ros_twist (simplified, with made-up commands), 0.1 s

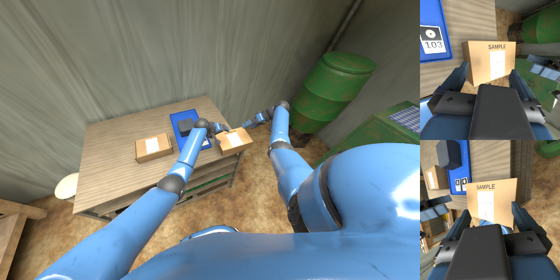R 634 -449 965, 29 57 -77, 21 -82 -53, 94. L 632 -252 968, 30 -57 -77, -19 -82 53, 94. Base. Head -17 52. Camera 101 -24 1631, 59 -18 -79, -29 -96 0

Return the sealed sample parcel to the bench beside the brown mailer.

right_twist: {linear: {x: 0.000, y: 0.000, z: 0.000}, angular: {x: 0.00, y: 0.00, z: 0.00}}
right_gripper: {position: 0.094}
left_twist: {linear: {x: 0.000, y: 0.000, z: 0.000}, angular: {x: 0.00, y: 0.00, z: 0.00}}
left_gripper: {position: 0.094}
cmd_vel: {linear: {x: -0.061, y: -0.086}, angular: {z: 0.07}}
head: {pan: 0.00, tilt: 0.00}
